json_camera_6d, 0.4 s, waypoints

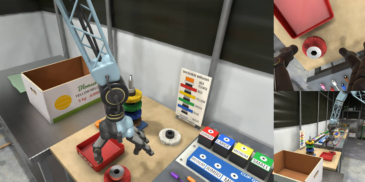R -66 232 717, 2 86 52, 96 -15 22, 113, tips 0 -71 177, 30 115 165, 0 65 178, -30 114 165. Camera 664, 0 -86 -51
{"arm": {"position": [-0.066, 0.232, 0.717], "rotation": [-0.266, -0.495, 0.827, 0.964, -0.150, 0.220], "gripper": 0.113, "thumb": [0.000, -0.071, 0.177], "index": [0.030, 0.115, 0.165], "middle": [0.000, 0.065, 0.178], "ring": [-0.030, 0.114, 0.165]}}

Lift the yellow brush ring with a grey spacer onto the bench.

{"arm": {"position": [-0.057, 0.122, 0.749], "rotation": [0.167, -0.506, 0.846, 0.986, 0.074, -0.151], "gripper": 0.112, "thumb": [0.000, -0.070, 0.176], "index": [0.030, 0.124, 0.158], "middle": [0.000, 0.067, 0.178], "ring": [-0.030, 0.124, 0.157]}}
